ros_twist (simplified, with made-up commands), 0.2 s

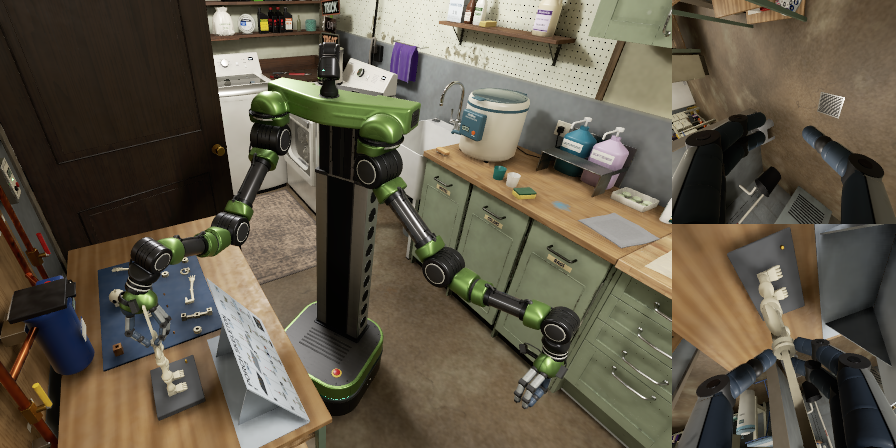R 788 -68 231, 15 38 -91, -73 67 16, 14, tips 0 -17 145, 12 19 146, -12 11 145. L 329 834 102, 60 -17 -78, -65 46 -61, 40, tips 0 29 146, 12 -28 147, -12 -28 147. Base. Camera 1124 692 1069, -71 -43 -55, -52 85 2

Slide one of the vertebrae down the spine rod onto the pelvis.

right_twist: {linear: {x: 0.000, y: 0.000, z: 0.000}, angular: {x: 0.00, y: 0.00, z: 0.00}}
right_gripper: {position: 0.020}
right_thumb: {thumb_x: 0.000, thumb_y: -0.016, thumb_z: 0.005}
right_index: {index_x: 0.000, index_y: 0.023, index_z: 0.001}
right_middle: {middle_x: 0.000, middle_y: 0.018, middle_z: 0.004}
left_twist: {linear: {x: 0.000, y: 0.000, z: 0.000}, angular: {x: 0.00, y: 0.00, z: 0.00}}
left_gripper: {position: 0.040}
left_thumb: {thumb_x: 0.000, thumb_y: 0.000, thumb_z: 0.000}
left_index: {index_x: 0.000, index_y: 0.000, index_z: 0.000}
left_middle: {middle_x: 0.000, middle_y: 0.000, middle_z: 0.000}
cmd_vel: {linear: {x: 0.000, y: 0.000}, angular: {z: 0.00}}
